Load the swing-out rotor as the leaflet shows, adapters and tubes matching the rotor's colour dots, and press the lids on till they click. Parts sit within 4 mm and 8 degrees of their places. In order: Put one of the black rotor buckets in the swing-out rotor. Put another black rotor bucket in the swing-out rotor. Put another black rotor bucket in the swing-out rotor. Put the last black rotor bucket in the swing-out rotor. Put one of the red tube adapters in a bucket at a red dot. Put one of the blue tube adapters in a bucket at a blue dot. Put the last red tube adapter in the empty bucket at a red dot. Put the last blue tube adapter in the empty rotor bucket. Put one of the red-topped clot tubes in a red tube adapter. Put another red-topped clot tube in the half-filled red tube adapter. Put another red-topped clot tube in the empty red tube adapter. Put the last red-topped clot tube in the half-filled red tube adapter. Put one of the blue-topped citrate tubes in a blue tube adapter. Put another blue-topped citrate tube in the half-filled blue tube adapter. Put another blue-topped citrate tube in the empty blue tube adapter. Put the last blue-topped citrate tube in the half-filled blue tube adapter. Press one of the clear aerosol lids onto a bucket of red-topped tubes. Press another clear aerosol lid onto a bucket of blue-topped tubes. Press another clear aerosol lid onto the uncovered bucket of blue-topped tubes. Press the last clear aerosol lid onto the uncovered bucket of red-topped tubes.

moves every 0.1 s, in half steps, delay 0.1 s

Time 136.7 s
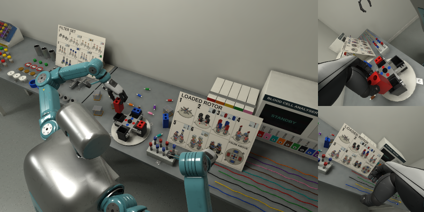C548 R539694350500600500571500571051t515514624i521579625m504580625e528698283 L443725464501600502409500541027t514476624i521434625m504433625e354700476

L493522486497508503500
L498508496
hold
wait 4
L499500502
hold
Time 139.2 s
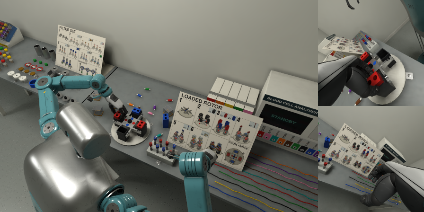C548 R539694351500600500571500571051t515514624i521579625m504580625e528698283 L442747462501600501410500544030t514478624i521432625m504433625e351707476

Lt500502500i500498500m500497501
Lt500504500i500496500m500494501
Lt500504500m500494500
Lt500502500m500495500
Lt501500500i500498500m500498500
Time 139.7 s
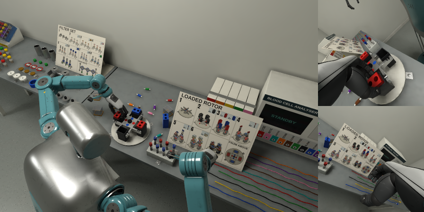C548 R540694351500600500571500571051t515514624i521579625m504580625e528698283 L442748462501600501410500544039t514482624i521428625m504427625e351707476

Lt501499500
L500484500500498500500
L500462500i500498500
L511456499500490500500t500506500i500493500m500494500e509476502
L530466499500474500500t500507500i500492500m500493500
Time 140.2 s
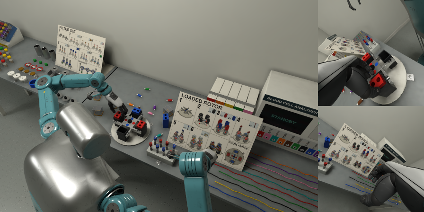C548 R539694351500600500571500571051t515514624i521579625m504580625e528698283 L443742462501600501409500541042t515482624i521425625m504424625e351705477

L551482500500456500500
L567496500500442500500i500497500
L578502499498432499500
L581504499498430499500
L581506499500430497500
